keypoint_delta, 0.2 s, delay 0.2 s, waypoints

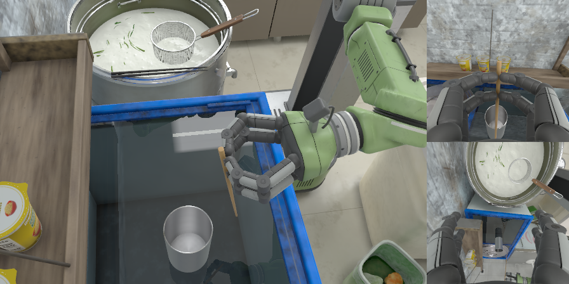R -227 402 922, 9 95 -30, 95 1 31, 126, tips 18 -74 147, 18 74 147, -18 74 147, -18 -74 147. L 35 436 247, -96 19 -21, -22 0 98, 1, tips 18 9 130, 18 -8 130, -18 -8 130, -18 9 131. Camera 791, 4 84 55, 100 -5 0

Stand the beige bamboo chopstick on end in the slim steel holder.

R500501501m500500500 L490499500501502496499502504t500494497i500512492m500512491r500485489
